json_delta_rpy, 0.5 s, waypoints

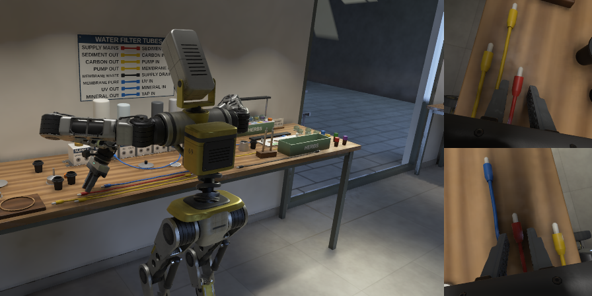R 313 -232 31, 1 -50 -86, -100 -1 0, 27. L 317 335 32, 0 50 -87, 100 -1 0, 27. Base. Camera -1174 802 727, 75 -58 -31, -59 -80 7

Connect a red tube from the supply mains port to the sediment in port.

{"right": {"position": {"x": -0.1, "y": -8.9, "z": -16.5}, "rotation": {"roll": 0.1, "pitch": 0.0, "yaw": 0.0}}, "left": {"position": {"x": -0.1, "y": 8.4, "z": -17.3}, "rotation": {"roll": 0.0, "pitch": -0.1, "yaw": -0.1}}, "base": {"forward": 0.1, "left": 0.0, "turn_left": 0.0}}
